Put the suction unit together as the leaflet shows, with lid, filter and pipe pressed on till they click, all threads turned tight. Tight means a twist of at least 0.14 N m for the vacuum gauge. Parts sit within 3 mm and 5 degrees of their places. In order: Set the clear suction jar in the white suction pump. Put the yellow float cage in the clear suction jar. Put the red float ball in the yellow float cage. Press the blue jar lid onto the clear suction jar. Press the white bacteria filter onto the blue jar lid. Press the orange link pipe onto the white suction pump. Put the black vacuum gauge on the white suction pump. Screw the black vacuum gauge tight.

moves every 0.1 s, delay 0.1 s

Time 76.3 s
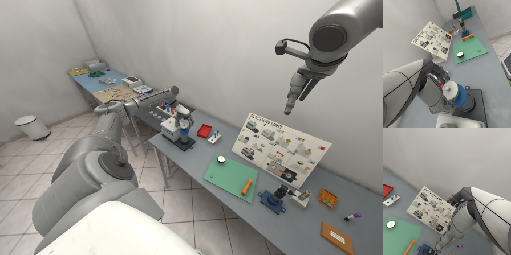C541 R578549342500600500565500576104t509490633i525612635m507613635r489613631e616513255 L485635418499600496402500521058t513486634i526412635m507413635r489456570e416571354

L500496498t500499500
L500488498
L501479497
L511476488501502501500e500489503
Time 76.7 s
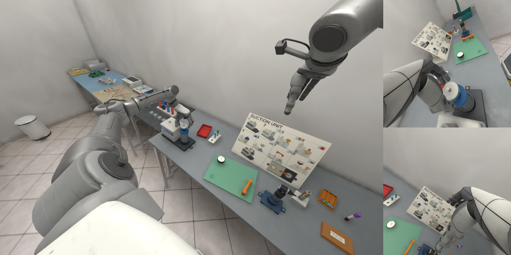C541 R578549342500600500565500576104t509490633i525612635m507613635r489613631e616513255 L485632417499600496402500520056t513485634i526413635m507413635r489456571e415569354

L522478477501504501500e499488502
L531486468501505502500
L535496464501506502500
L537503463502506502500
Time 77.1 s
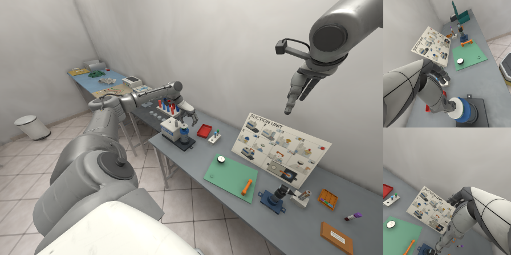C541 R578548342500600500565500576104t509490633i525612635m507613635r489613631e616513255 L495625407496600498404496526056t513485634i526413635m507413635r489456571e415566355

L537507463502506502500
L537508463501506501500
L536509463501506501500
L536510463502506502500
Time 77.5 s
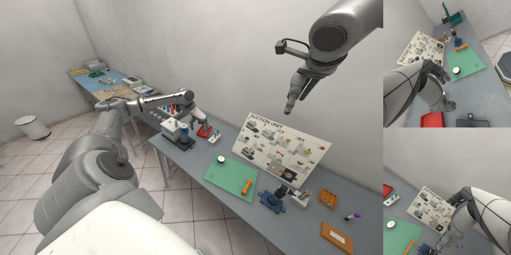C541 R578548342500600500565500576104t509490633i525612635m507613635r489613631e615513255 L511628392493600501407493535056t513485634i526413635m507413635r489456571e420570356

L536511463502506502500
L537512464501506502500
L536513465501506502500e529515505
L536514464502506501500
